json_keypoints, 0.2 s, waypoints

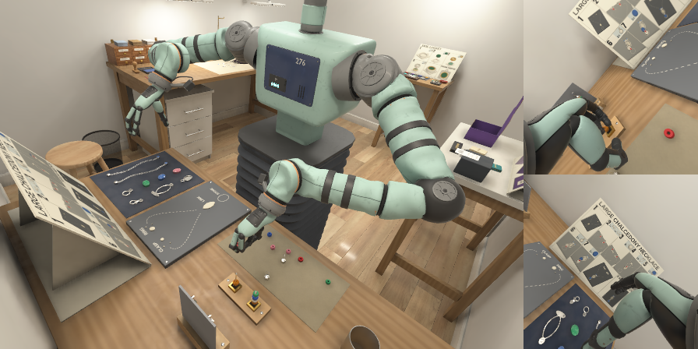R 413 -217 219, 0 0 -100, 100 0 0, 81, tips 13 -10 103, 18 89 104, 3 90 105. L 408 191 68, 1 0 -100, -100 5 -1, 13, tips 14 -21 90, 14 -58 91, 6 -36 62. Base. Camera 727 472 582, -63 -52 -57, -69 72 10
{"right": {"points": [413.5, -216.8, 338.9, 362.9, -216.7, 219.1, 463.5, -216.7, 218.8], "thumb": [12.7, -10.3, 103.3], "index": [17.8, 89.0, 104.3], "middle": [3.4, 89.6, 105.3]}, "left": {"points": [407.0, 190.7, 187.9, 391.1, 191.8, 67.8, 424.5, 190.0, 68.0], "thumb": [14.4, -21.0, 90.4], "index": [14.2, -57.8, 91.5], "middle": [5.5, -36.3, 61.9]}, "base": [0.0, 0.0, 0.000]}

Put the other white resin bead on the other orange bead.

{"right": {"points": [413.8, -216.7, 339.0, 363.1, -216.6, 219.1, 463.7, -216.6, 218.8], "thumb": [12.6, -10.3, 103.3]}, "left": {"points": [362.8, 165.3, 176.6, 345.8, 167.2, 56.6, 379.3, 163.9, 56.5], "thumb": [13.6, -20.5, 90.4], "index": [14.3, -57.1, 91.7], "middle": [5.5, -36.3, 62.3]}}
